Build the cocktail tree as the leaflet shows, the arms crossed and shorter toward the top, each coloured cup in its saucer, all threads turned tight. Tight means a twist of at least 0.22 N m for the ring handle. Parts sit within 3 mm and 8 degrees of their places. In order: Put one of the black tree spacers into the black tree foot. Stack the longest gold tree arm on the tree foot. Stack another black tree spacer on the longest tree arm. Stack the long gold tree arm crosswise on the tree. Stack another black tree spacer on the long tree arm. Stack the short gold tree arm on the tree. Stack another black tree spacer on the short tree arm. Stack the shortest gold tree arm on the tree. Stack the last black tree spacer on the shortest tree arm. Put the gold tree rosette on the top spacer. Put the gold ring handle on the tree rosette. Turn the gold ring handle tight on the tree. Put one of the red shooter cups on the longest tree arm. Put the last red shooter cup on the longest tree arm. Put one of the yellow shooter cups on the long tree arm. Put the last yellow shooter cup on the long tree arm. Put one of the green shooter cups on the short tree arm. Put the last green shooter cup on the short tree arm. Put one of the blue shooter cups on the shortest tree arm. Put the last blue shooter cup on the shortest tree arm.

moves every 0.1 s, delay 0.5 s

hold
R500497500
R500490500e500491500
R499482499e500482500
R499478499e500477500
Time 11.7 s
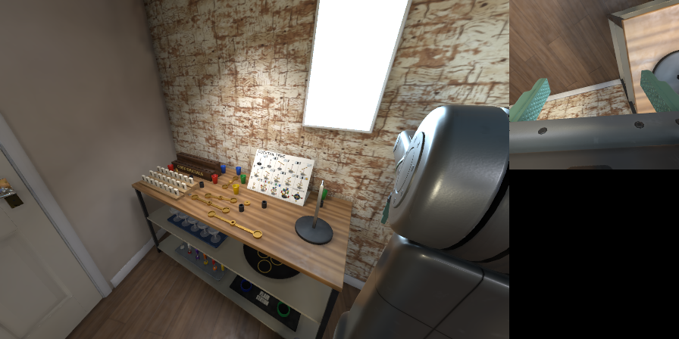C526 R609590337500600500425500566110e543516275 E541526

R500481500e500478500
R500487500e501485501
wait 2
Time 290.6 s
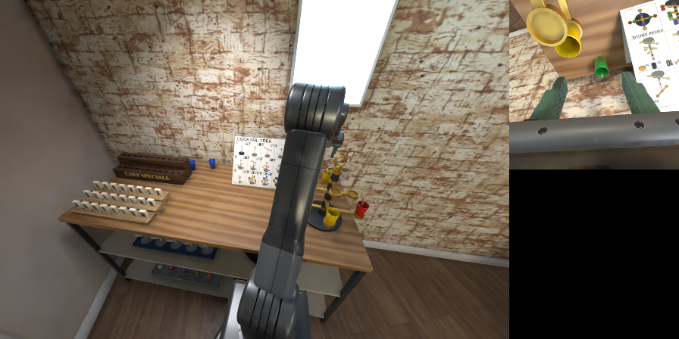C535 R587607434509595530405500530065e533529340 E509536

R509535535505488499500
R507537533504488499500
R505539530503488500500
R505541528503487500500
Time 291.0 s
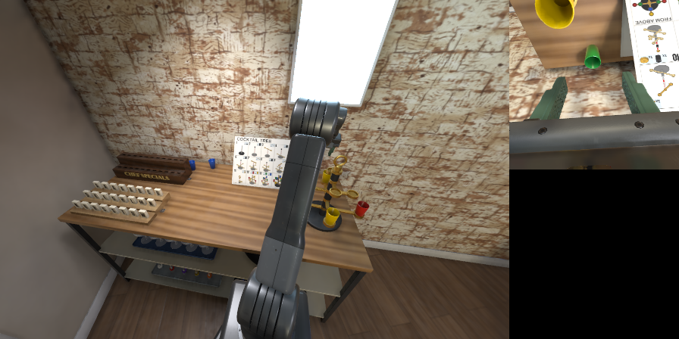C535 R592619449504594535401500511065e540541354 E509536

R504540527502487500500
R503535523502488500500
R502529518502490500500
R501519511501493500500
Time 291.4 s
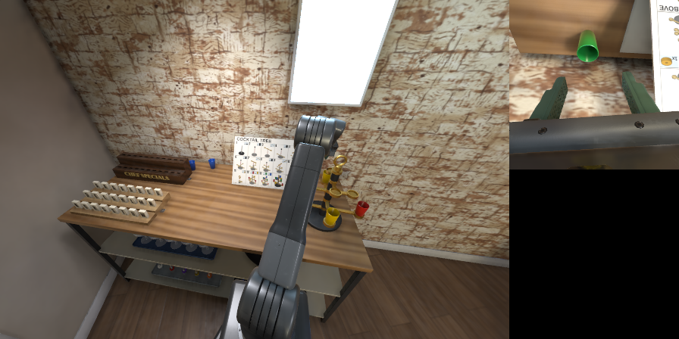C535 R596636464497592540400500493065e547557366 E509536

R500512507500496500500
hold
R499501500
hold
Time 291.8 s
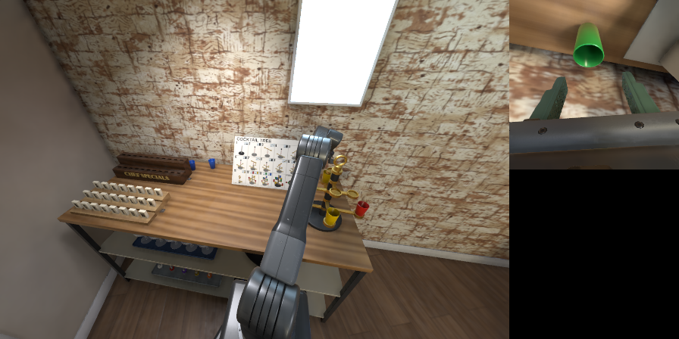C535 R597650473490591541403500477065e552576375 E509536

hold
R499504499501500500492
R499510499
R499517499500500500500
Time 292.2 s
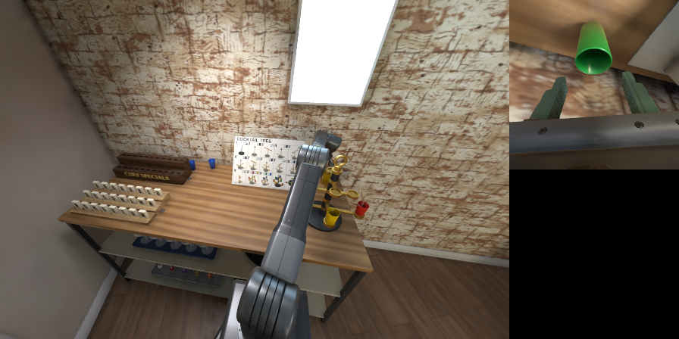C535 R598655476488591540404500472065e553581377 E509536

R498521499
R498519498
R499513498
R499506499
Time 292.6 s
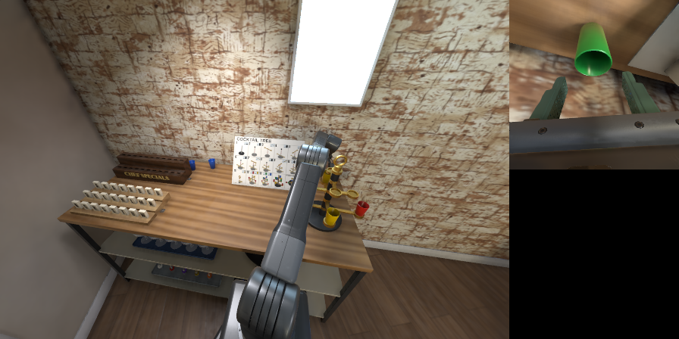C535 R598657476488590541404500472065e553581377 E509536

hold
R499499499
R499499499500500500483
hold
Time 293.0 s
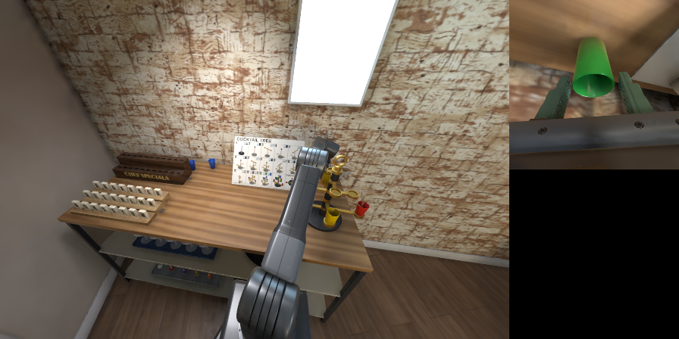C535 R598665476488591540404500472057e554585378 E509536

hold
hold
hold
hold
hold
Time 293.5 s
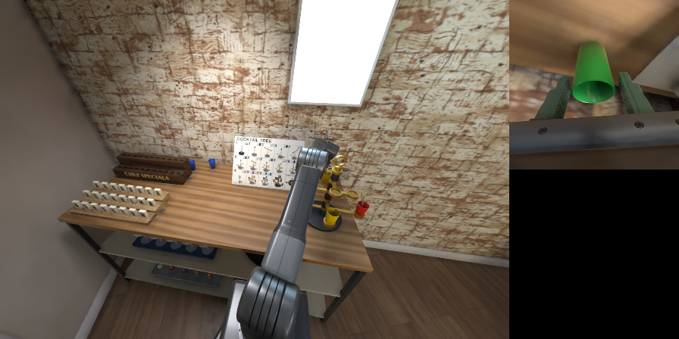C535 R598666476488591540404500472057e554585379 E509536

hold
R500493499
R500486498
R500474496
R500465493
R501457488
R503453483
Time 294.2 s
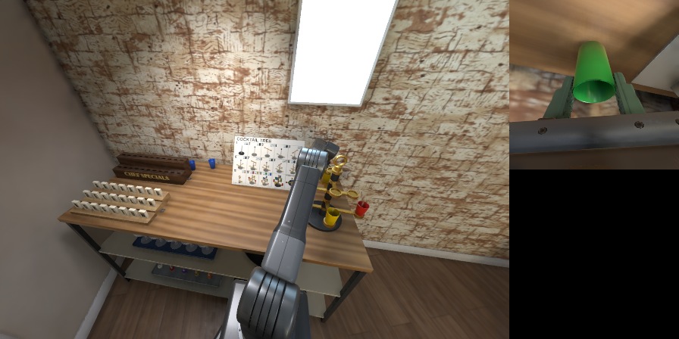C535 R598666476488591540404500472045e554585378 E509536

R506453476
R509457471
R511460466500499500500
R512463464
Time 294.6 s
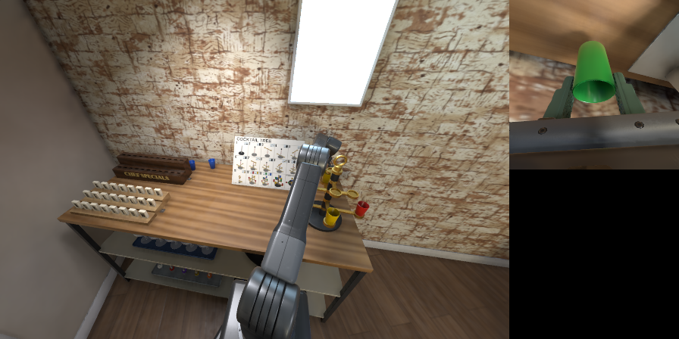C535 R598652473488591541404500472045e553576375 E509536

R513465461
R512467460500499500500
R512468458
R512470456
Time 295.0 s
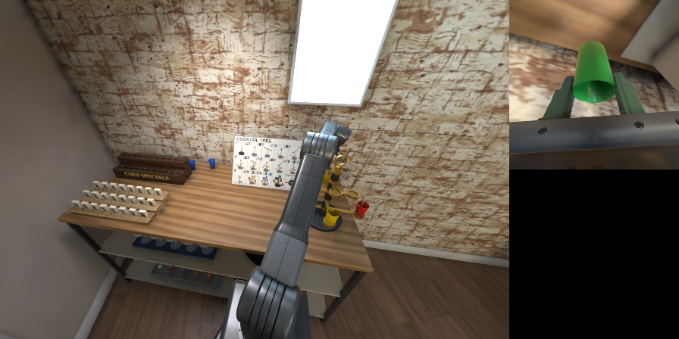C535 R602633462488590541404500471045e553560365 E509536

R510473455
R509476453
R508479451499501500500
R507483450499502500500
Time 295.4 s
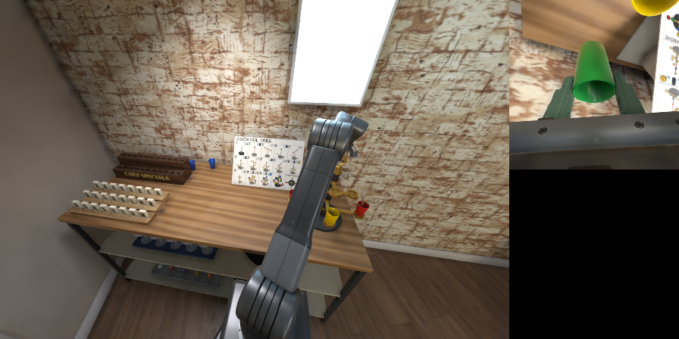C535 R607621447487590541405500470045e554547353 E509536

R503490449499502500500
R500498448499503500500
R496506449499504500500
R493513452500505500500
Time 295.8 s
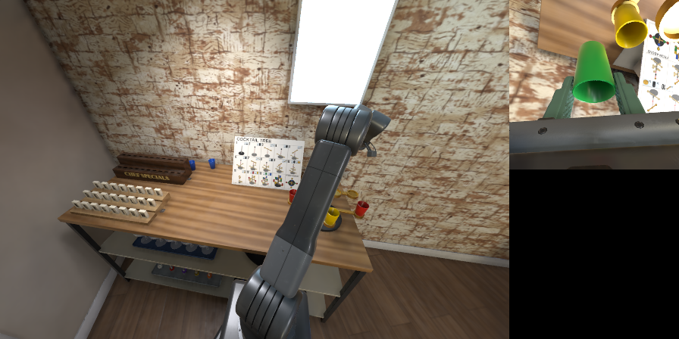C535 R613609425488590541404500471045e552536339 E509536

R492519462500504500500
R494521473500503500500
R496518485
R498513493
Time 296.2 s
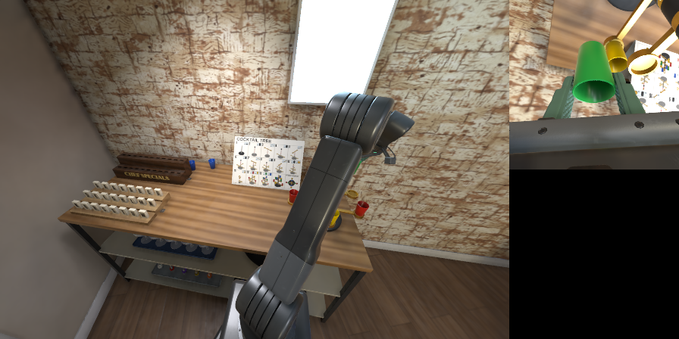C535 R614608406489591541403500474045e548527326 E509536

R499507498
hold
hold
hold
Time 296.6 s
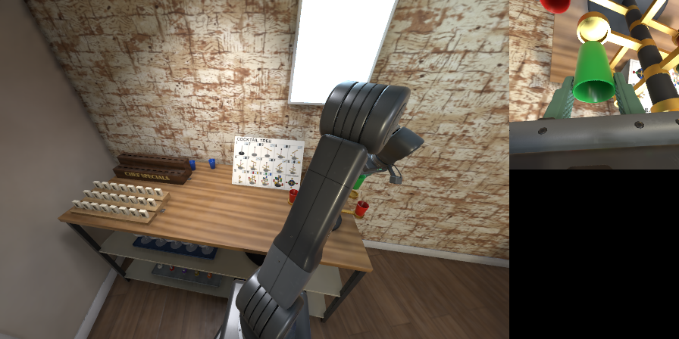C535 R611616392491590542402500480045e546523320 E509536

hold
R498500499
R498502499
R498505500
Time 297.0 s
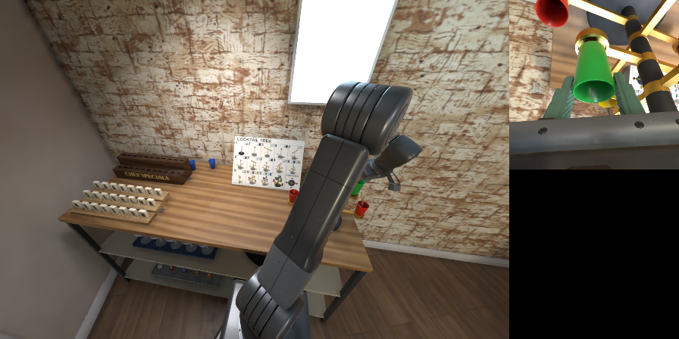C535 R611619391491591542402500480045e547524320 E509536

R499506500
R499505499
R499503499500500500517
R498502499
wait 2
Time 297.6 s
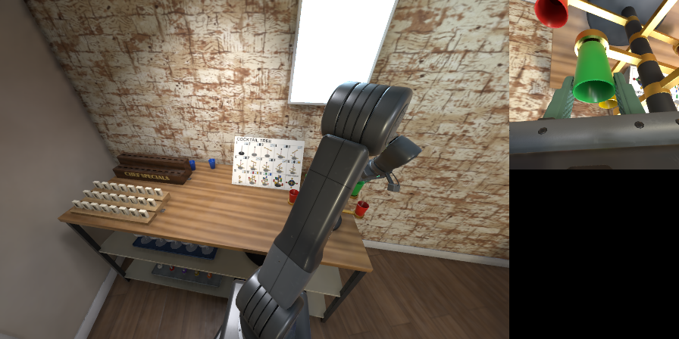C535 R611621391491591542402500480045e547524321 E509536

hold
hold
hold
hold
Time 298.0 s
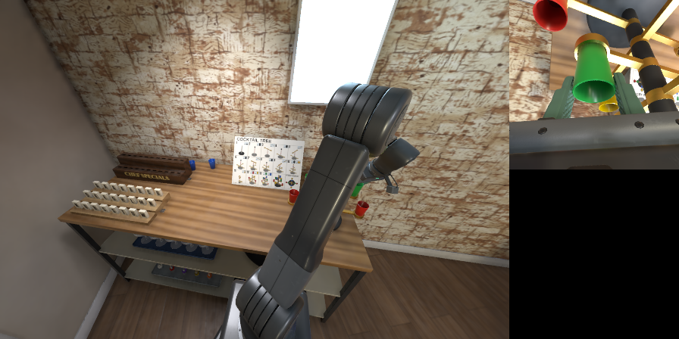C535 R611622391491591541402499480062e547525321 E509536

R499493499
R499485500500500500503
R500474502
R501465507499501500500
R502458514498502500500
R503454522498502500500
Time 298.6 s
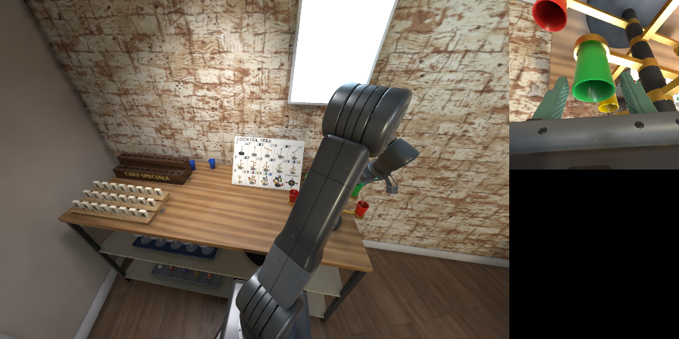C535 R611620391491591541402499480062e547524321 E509536

R501455528497502499500
R497459532496503499500
R489467536496503499500
R481476538496504499500
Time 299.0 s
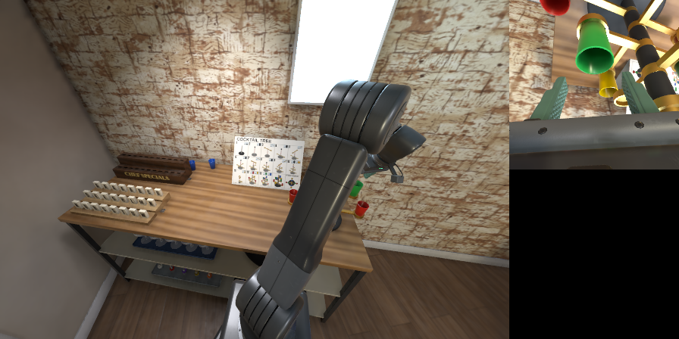C535 R612607394492591540402499481065e545523320 E509536

R472488538496505499500
R465498536497505500500
R459508532498506500500
R457516527498507499500
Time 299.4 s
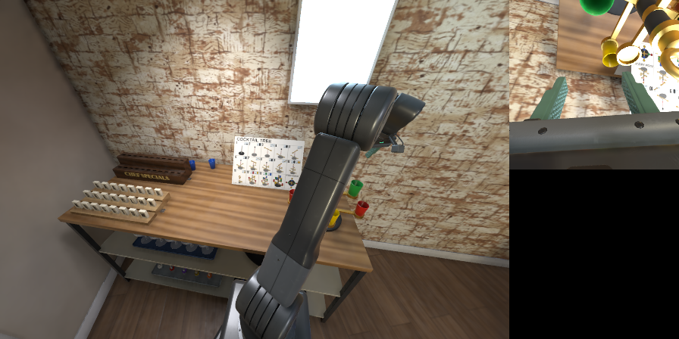C535 R611590408494593535401499485065e544525326 E509536

R456522522499507499500
R457528519500506500500
R460534514500504500500
R463539511499503500500
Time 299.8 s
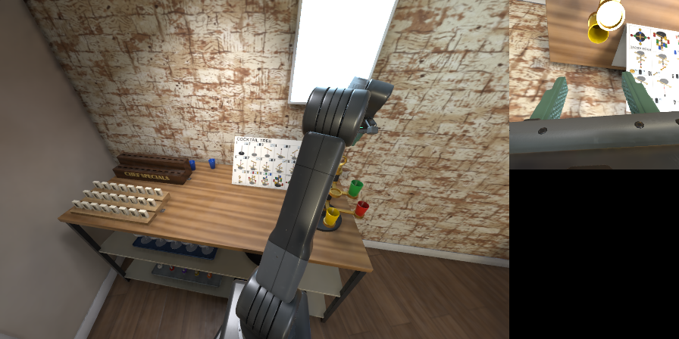C535 R597589423497595531400499493065e539528334 E509536

R468544507498501500500
R472547504497499501500
R478544500497497500500
R483539498498496500500
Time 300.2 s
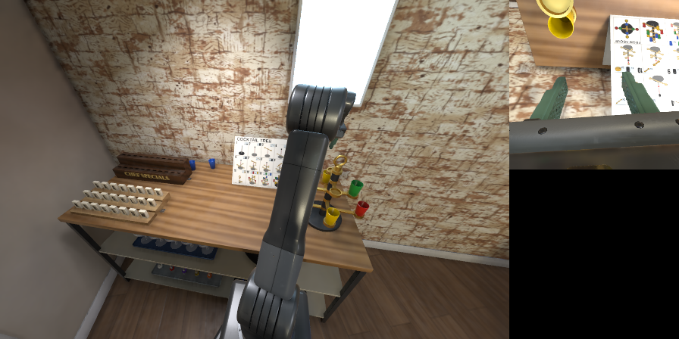C535 R579601432501596529400500502065e531527337 E509536

R489528498499497500500
R494517498499498500500
R498507499
hold
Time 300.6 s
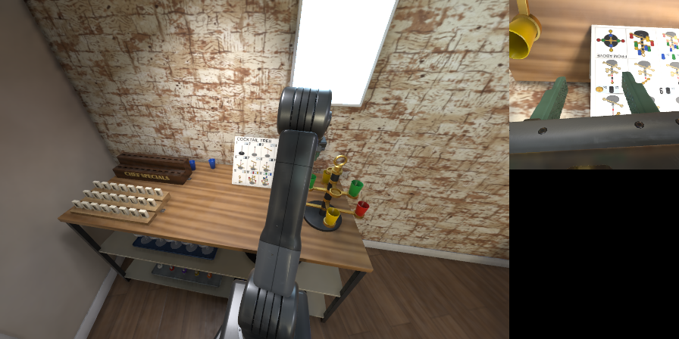C535 R567621435500597525400500501065e528530343 E509536

hold
hold
B500502500
B500508500
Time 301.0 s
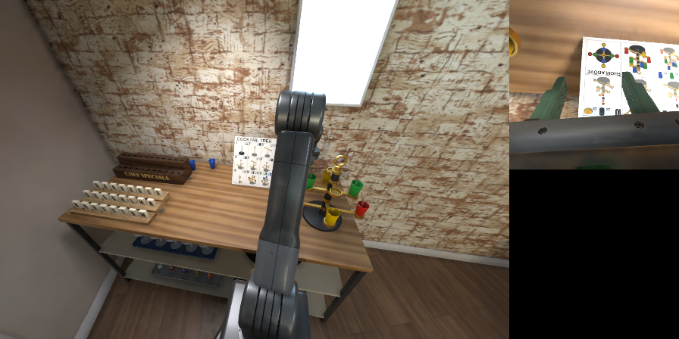C535 R564630434500597524400500498065e528531345 E509536

B500517500
B501526500
R497499499 B501534500
B501541501
B501548501
